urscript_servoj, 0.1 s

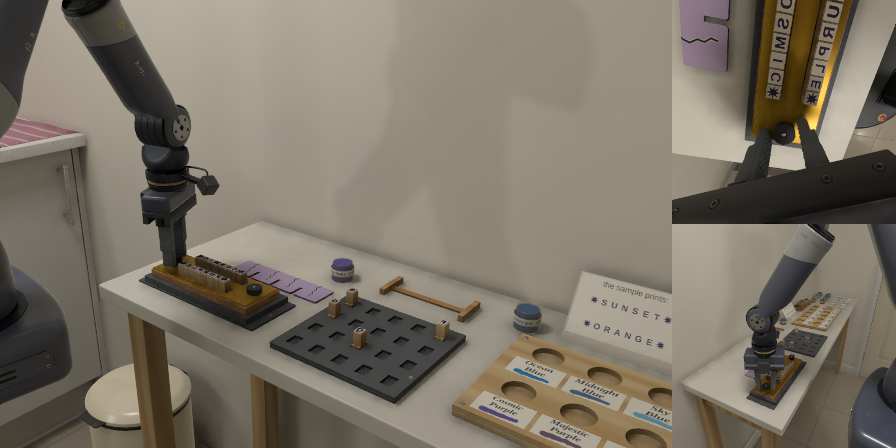R joints -17 43 104 0 33 73, 427 115 45, 0 0 -100, -82 -57 0, 33. Torso joints 547. Camera -95 -801 493, 66 66 -36, 71 -70 1
servoj([-0.3050, 0.7524, 1.8187, -0.0061, 0.5675, 1.2784])
rq_move(179)
set_torso([0.547])

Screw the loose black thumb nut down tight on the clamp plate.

servoj([-0.3044, 0.7549, 1.8169, -0.0051, 0.5661, 0.8028])
